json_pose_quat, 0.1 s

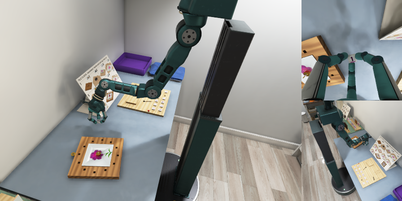R 503 111 77, -1 0 -100, -56 -83 1, 21, tips 0 -20 152, 16 9 152, -15 9 152. Base. Camera 88 841 857, 12 -79 -60, -97 -21 9
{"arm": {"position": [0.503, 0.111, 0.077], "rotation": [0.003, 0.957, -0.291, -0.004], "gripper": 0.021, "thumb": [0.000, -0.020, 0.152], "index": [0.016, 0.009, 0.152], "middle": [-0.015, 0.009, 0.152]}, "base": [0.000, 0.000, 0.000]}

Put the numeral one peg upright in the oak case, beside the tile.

{"arm": {"position": [0.513, 0.180, 0.077], "rotation": [-0.003, 0.960, -0.279, -0.002], "gripper": 0.007, "thumb": [0.000, -0.010, 0.148], "index": [0.008, 0.002, 0.148], "middle": [-0.006, 0.001, 0.147]}}
